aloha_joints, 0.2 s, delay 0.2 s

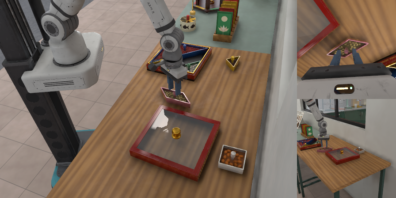R joints 22 37 117 0 25 -54, 492 -174 59, 1 0 -100, -53 85 0, 36. Torso joints 537. Camera 442 -987 741, -5 75 -66, 100 -1 -9
[0.384, 0.654, 2.050, 0.005, 0.430, -0.943, 0.33, 0.537]

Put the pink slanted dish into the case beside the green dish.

[0.384, 0.687, 2.043, 0.005, 0.406, -0.943, 0.00, 0.537]
